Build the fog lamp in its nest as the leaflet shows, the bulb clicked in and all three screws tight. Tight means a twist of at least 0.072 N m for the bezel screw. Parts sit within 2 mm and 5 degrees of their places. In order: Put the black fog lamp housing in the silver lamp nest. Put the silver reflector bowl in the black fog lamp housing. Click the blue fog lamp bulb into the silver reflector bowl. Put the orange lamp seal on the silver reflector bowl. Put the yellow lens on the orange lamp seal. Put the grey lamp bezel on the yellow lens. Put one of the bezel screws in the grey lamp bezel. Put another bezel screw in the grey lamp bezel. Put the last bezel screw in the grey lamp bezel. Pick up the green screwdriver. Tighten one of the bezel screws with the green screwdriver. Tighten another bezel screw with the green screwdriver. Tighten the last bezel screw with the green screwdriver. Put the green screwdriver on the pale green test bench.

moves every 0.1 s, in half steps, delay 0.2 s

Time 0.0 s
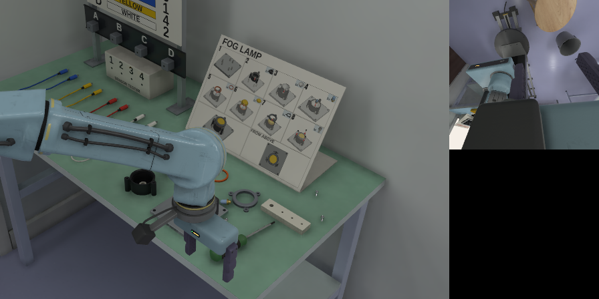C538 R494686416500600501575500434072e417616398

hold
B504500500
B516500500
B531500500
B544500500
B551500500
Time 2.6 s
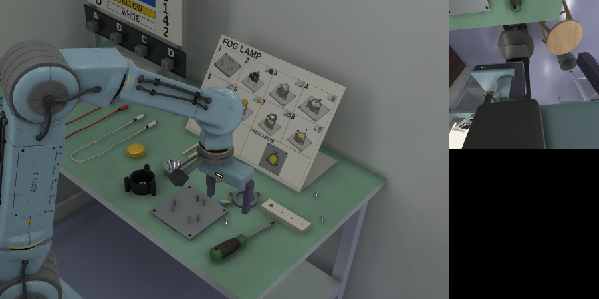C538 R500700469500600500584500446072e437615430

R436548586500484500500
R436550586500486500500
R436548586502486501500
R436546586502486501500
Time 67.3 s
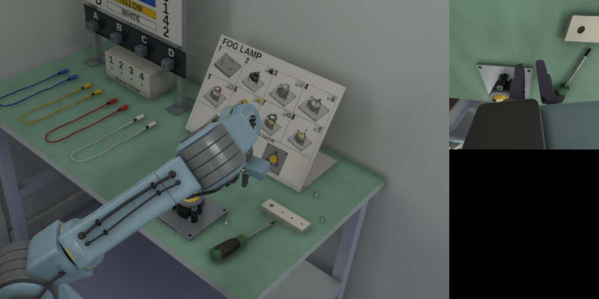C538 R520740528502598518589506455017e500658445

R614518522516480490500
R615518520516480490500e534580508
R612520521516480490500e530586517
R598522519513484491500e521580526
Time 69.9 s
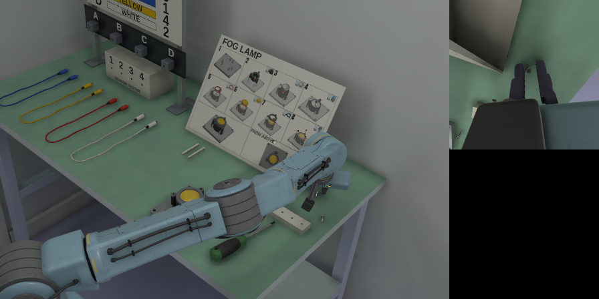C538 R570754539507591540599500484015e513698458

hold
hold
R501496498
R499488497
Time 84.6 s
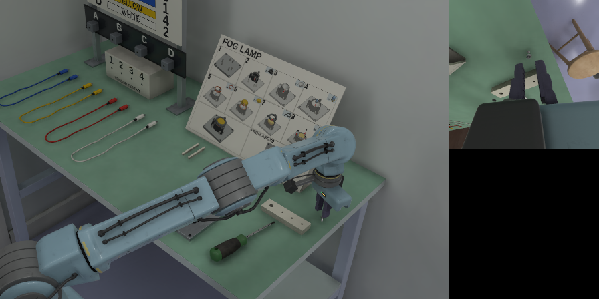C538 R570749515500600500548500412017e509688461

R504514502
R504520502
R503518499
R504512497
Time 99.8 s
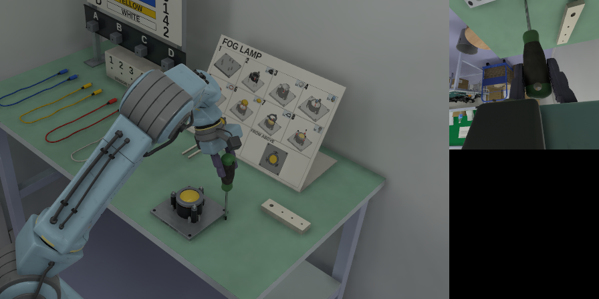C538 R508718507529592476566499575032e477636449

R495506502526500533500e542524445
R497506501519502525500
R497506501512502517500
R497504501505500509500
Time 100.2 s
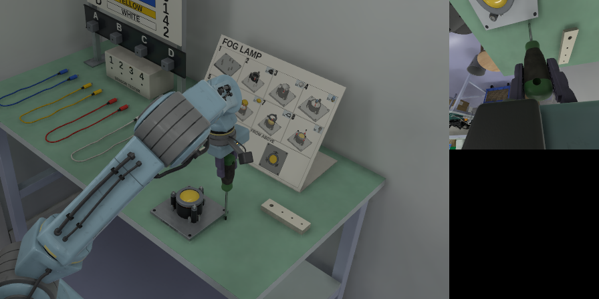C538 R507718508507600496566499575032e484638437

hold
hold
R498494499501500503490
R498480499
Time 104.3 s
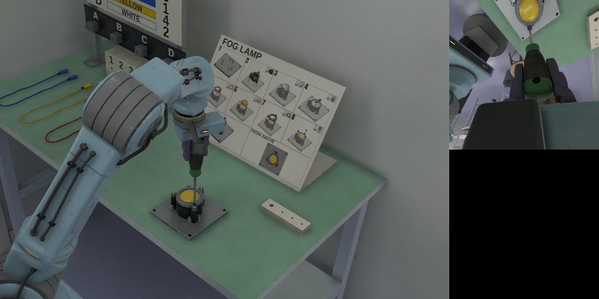C538 R487704504500600501593499536031e466625430

R503504512500604500500
R508506515497606501500
R509506513497604501500
R510506507500606500500e494502522
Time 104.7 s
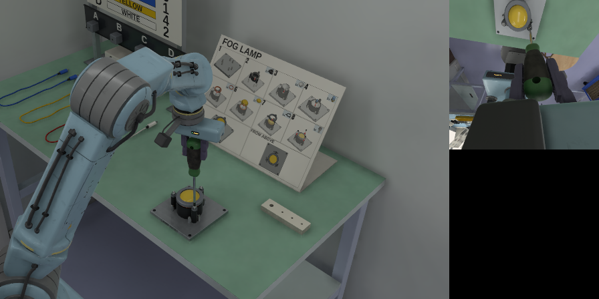C538 R487704507501600501591499458031e461623435

R513506506500608500500
R515506505499610502500
R515506501499608502500
R514506498500610500500
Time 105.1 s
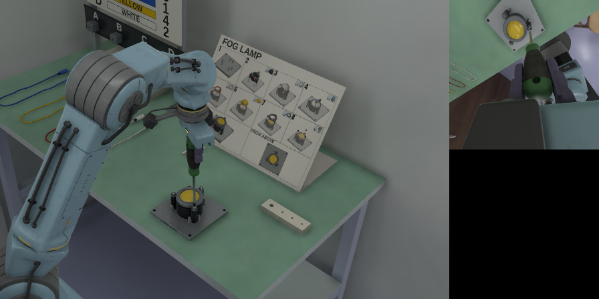C538 R490704509501600500532500405031e459623440

R516506494499612502500e497500512
R515506492499612502500e497500510
R510506489500610500500e492498507
R507506490498610499500
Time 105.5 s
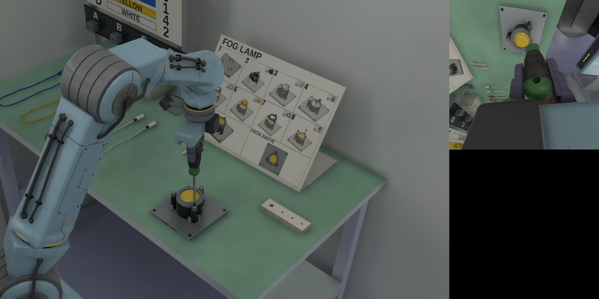C538 R493704509501600499453500412031e457623443

R504506487500608500500
R504506482502608501500
R501506485500606500500
R497506488500588500500
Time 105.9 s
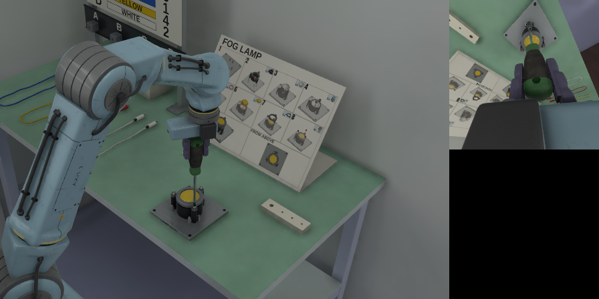C538 R495704507500600499403500476031e454622445

R499506493500548500500
R499506497500514500500
hold
hold
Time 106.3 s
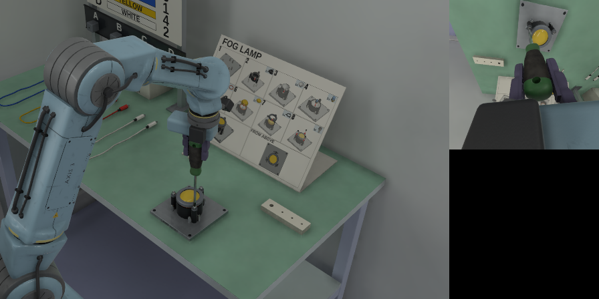C538 R495704504500600501407499536031e450621445

R498498504498492499500
R501492507497480501500
R505490509499448502500
R501494512500416500500e519506494
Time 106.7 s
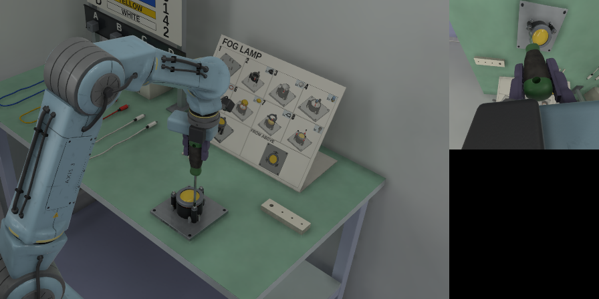C538 R495704504500600500406500535031e450621445

R497498514500398500500
R495498515500394500500
R493500514499392502500
R490500511499394502500
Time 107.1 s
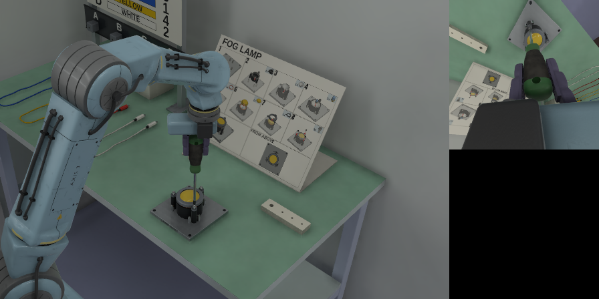C538 R495702507500600499402500479031e453622444

R487500509500394500500
R486500506500392500500e512502488
R485500504500392500500e516502486
R488500501499394502500
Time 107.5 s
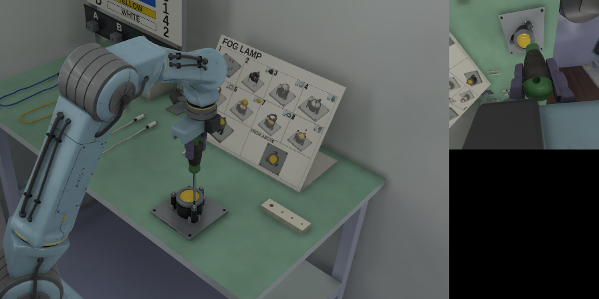C538 R493702510501600499448500414031e455622444

R484498497500394500500
R485500495500392500500
R485500490500392500500
R487500489500392500500e513502478
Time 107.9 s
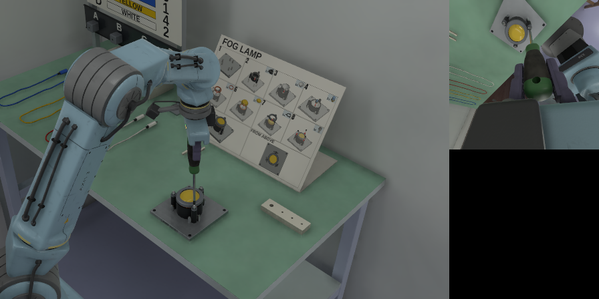C538 R490702510501600500527500404031e458622440

R493498488500394500500e517504475
R496498485500396500500e516504477
R496500485500398500500e517504475
R499500484500396500500
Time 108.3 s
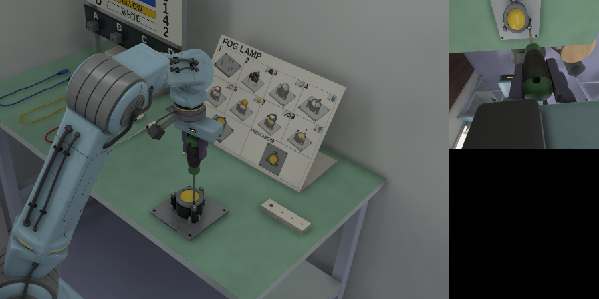C538 R487702507501600501589499455031e460623436

R503500486500398500500
R506500487500400500500
R508500488500400500500e536518476
R510500489500398500500
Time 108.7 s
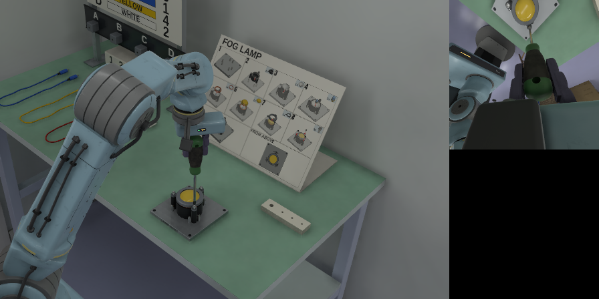C538 R487702504501600501595499532031e464624430

R513502491500398500500
R511506496500418500500
R505510498500460500500
R497510501500510500500
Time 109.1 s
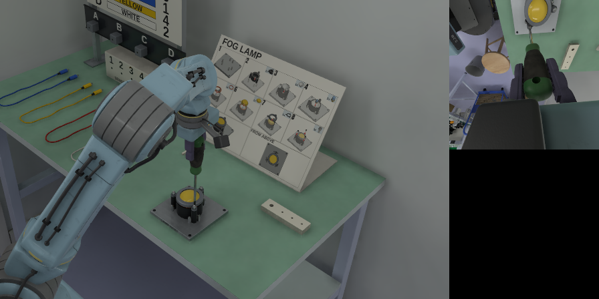C538 R489702502500600501545499589031e472628425

R491506505500560500500e484490510
R488502505500592500500e472484517
R488502510500602500500
R490504511500606500500
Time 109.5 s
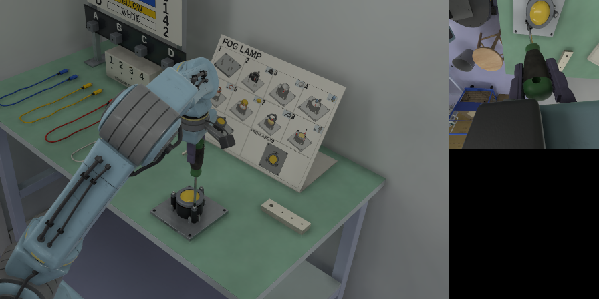C538 R489704502500600501548499587031e473628425

R492504512500604500500
R497502514499604502500
R498504517497604501500e483496530
R503504517497604501500e487498527
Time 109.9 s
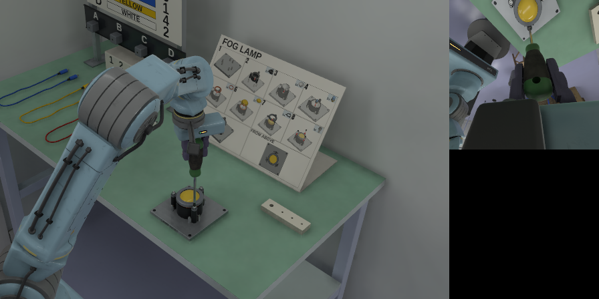C538 R487704504501600502596499528031e464624430

R504504515500606500500e488496525
R507504512500606500500e489498523
R508504511500606500500e490500524
R511504510500608500500e491502522
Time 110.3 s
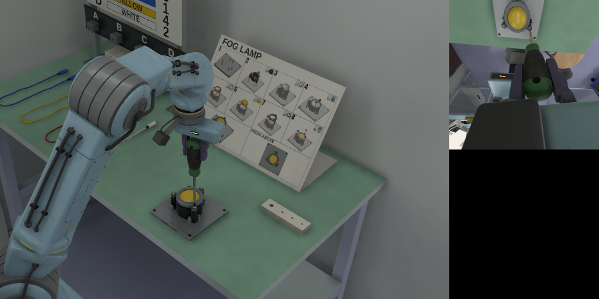C538 R488704508501600501587499451031e461623436

R514504507499608502500
R515504505499608502500
R514504503500610500500
R514504498500608500500
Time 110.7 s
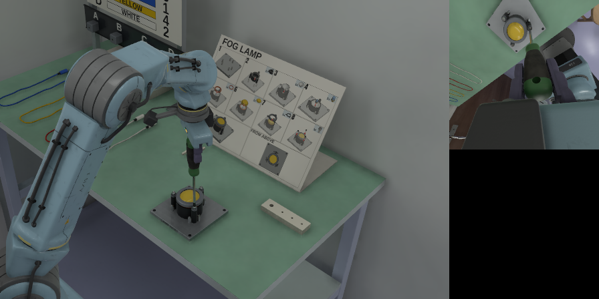C538 R490704510501600500524499403031e458623441

R514504494502608501500
R513504491502610501500e496498505
R509504491500610500500
R508504488500610500500
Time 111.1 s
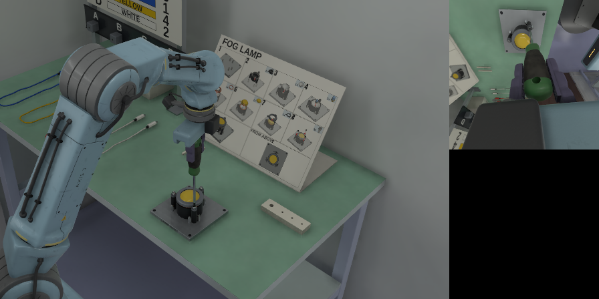C538 R493704509501600499445500417031e455623444

R505504485502610501500
R503504484502606501500
R500504487500602500500
R498504490500572500500
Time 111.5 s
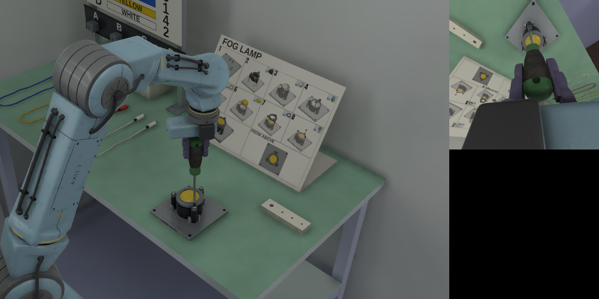C538 R495704507500600499401500485031e453622445

R499504497500530500500
hold
R499504502
hold
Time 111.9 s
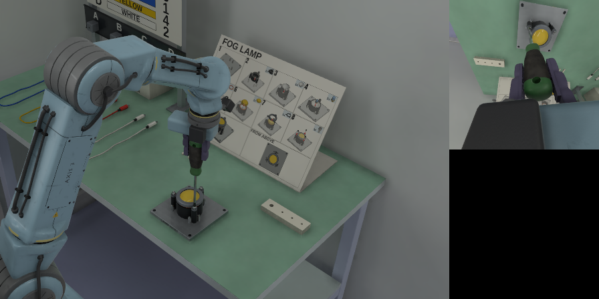C538 R495704504499600500407499537031e450621446

R499500502500496500500
R499492502500488500500
R501490507500456500500e511502492
R501492512500418500500
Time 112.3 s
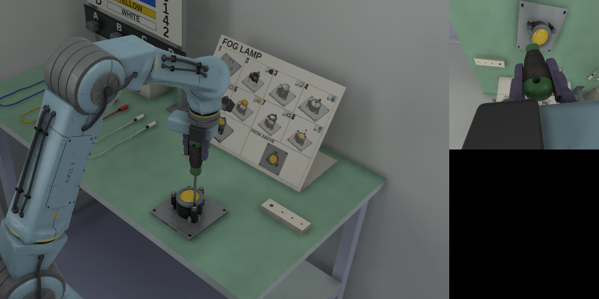C538 R495704505499600499407500536031e450621446

R502498514499400502500
R497498516499394502500
R494500513500394500500
R490500511500394500500
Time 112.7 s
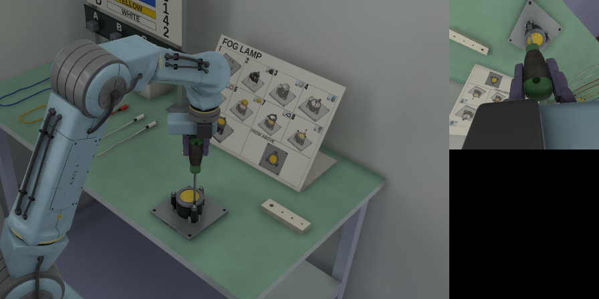C538 R495702507500600499401500483031e453622445

R487500509500392500500e516504490
R488500507499392502500
R488500503499394502500
R484500501500396500500
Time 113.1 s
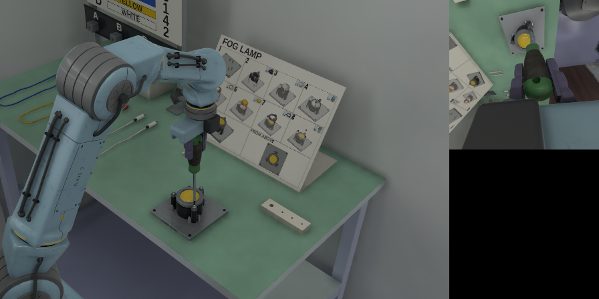C538 R493702510501600499445500416031e455622444

R485500499500394500500
R485498495500392500500
R487500491500396500500e511500478
R489498490500396500500e514502476
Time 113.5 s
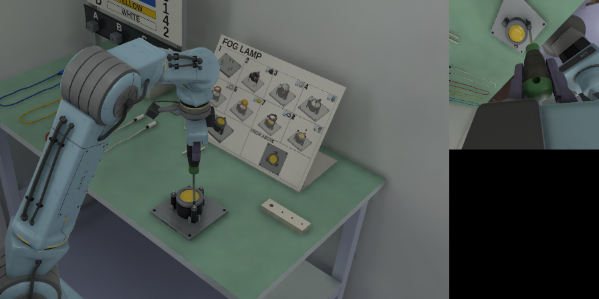C538 R490702510501600500524500403031e457622441

R493500488500398500500e512502479
R493500488500398500500e511500477
R495498487500398500500e514502476
R499500484500398500500e519504476
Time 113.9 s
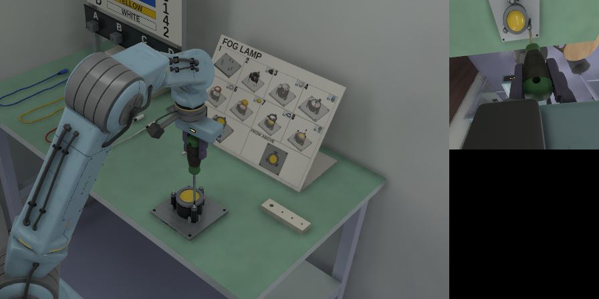C538 R488703508501600500586499449031e459623436

R502500483500398500500e521508475
R504500487500400500500e526510475
R508500488500398500500
R510500489500398500500
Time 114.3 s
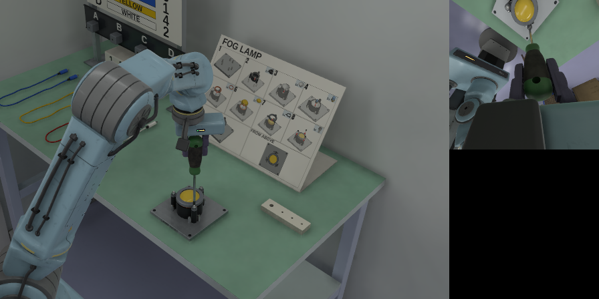C538 R487702504500600501597499525031e463624431

R512502490500400500500
R512504495500410500500e540524482
R508508497500446500500
R500510500500492500500
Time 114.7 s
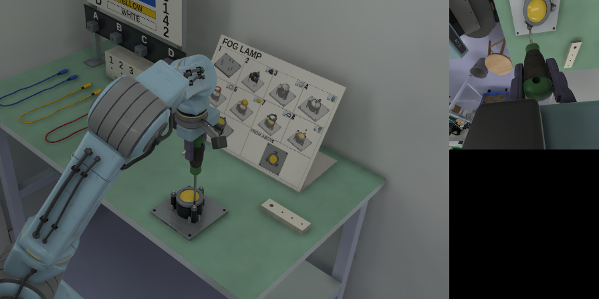C538 R489703502500600501551499586031e470627426

R492506503500546500500
R492504507499586502500
R487502509500602500500
R488502510500606500500
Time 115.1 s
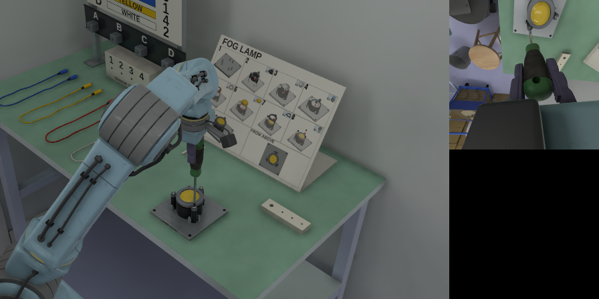C538 R489704502500600501543499590031e472628425

R492502512500604500500e473488524
R497502514499604502500e481492526
R496504518498604499500e480494528
R498504517498604499500
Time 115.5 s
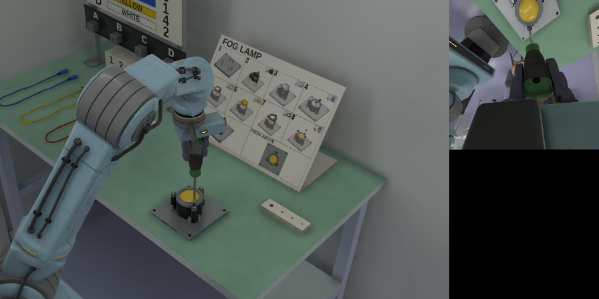C538 R487704504500600502594499534031e464624430

R502504514500604500500
R510502512501604503500
R510504512499602502500
R509504509500602500500
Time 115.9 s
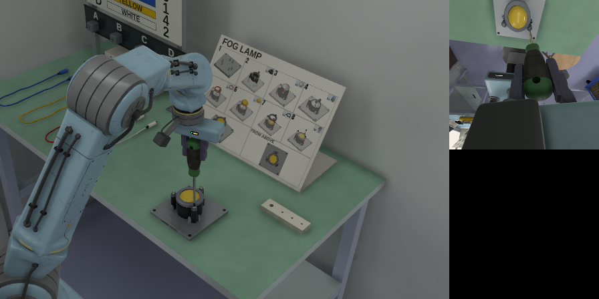C538 R487704507501600501589499455031e460623436

R512504508500604500500e497502519
R514504507499606502500e503504517
R516504503499608502500e498504517
R515504501500610500500e493500514
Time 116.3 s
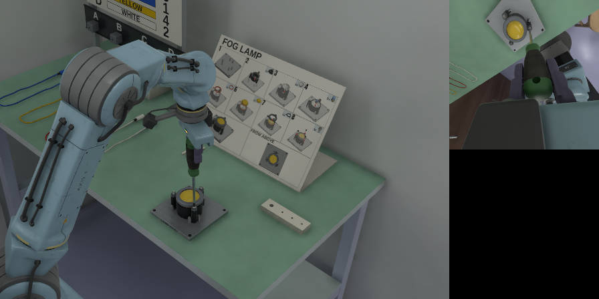C538 R489704509502600500532500405031e457622441

R515504496500608500500e492500512
R513504495500606500500e491498509
R511504492500608500500e490498506
R511504486502610501500
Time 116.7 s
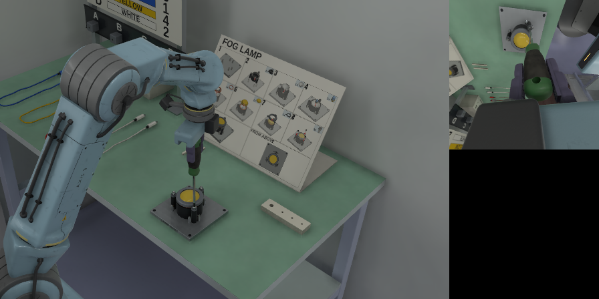C538 R493704510501600499452500413031e456623444

R508504484502608501500
R504504487500608500500
R499504488498606499500
R499504488500588500500
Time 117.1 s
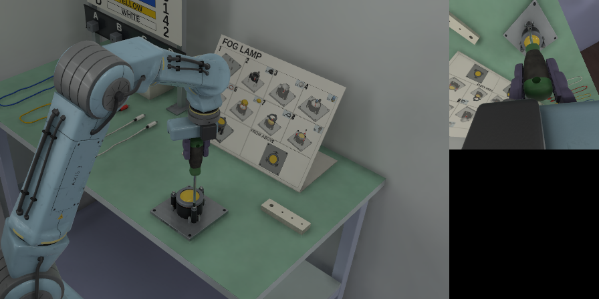C538 R495704507500600500403500477031e453622445

R498504495500548500500
R498504499500512500500
R500504500
hold
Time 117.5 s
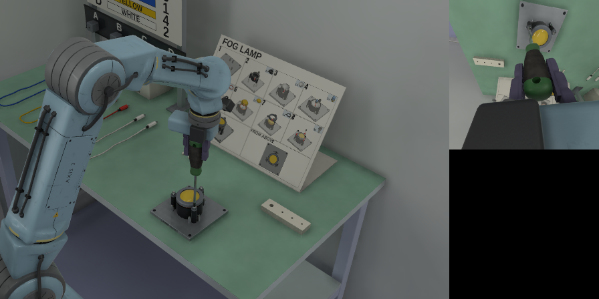C538 R495704505499600499407500537031e450621446

R500502500500496500500
R499496502500490500500
R500490504500470500500
R502490510500434500500e514502494
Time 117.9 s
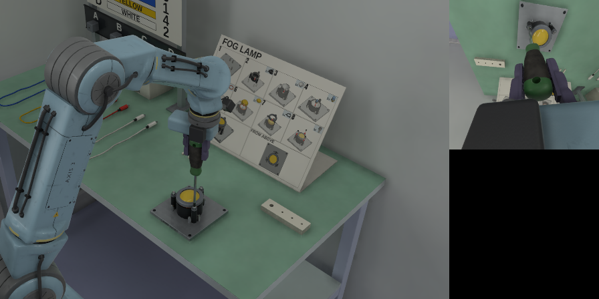C538 R495704505499600499407500537031e450621446

R500496513500404500500
R497498514500394500500
R495498515499394502500
R494500513499396502500
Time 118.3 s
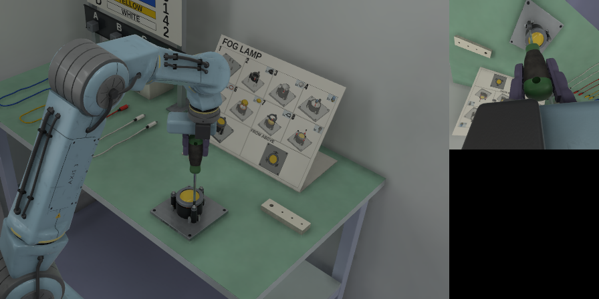C538 R495703506500600499400500491031e452621445

R488502510500394500500
R485500508500392500500e512502488
R487498505500394500500
R488500501500396500500
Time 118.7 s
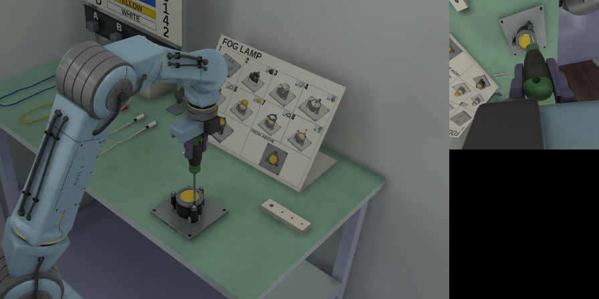C538 R493703509501600499438500421031e454622445

R483500498500394500500
R485500495500392500500
R486498493500392500500e511502481
R486498493498394499500
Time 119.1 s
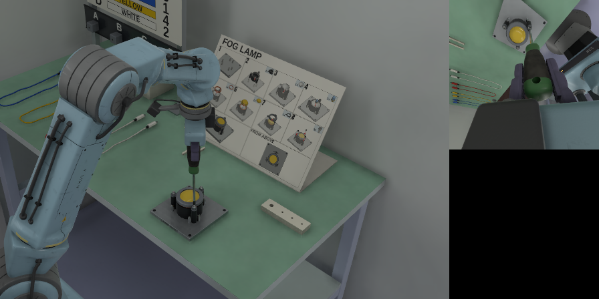C538 R490703510501600500515500401031e456622442

R489500490498396499500
R493500488500396500500
R496500485500398500500e517502475
R499500484500400500500
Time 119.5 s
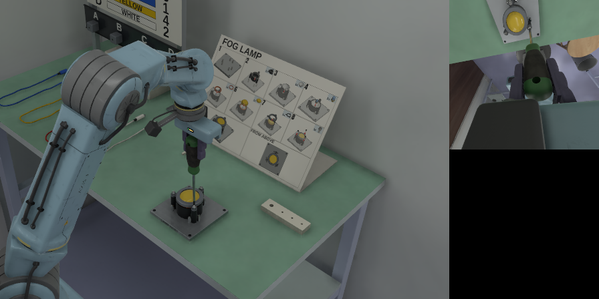C538 R487703508501600500582499443031e458622438

R501500485500398500500
R503498486500396500500
R508500488499396502500
R512500488499400502500e539518475
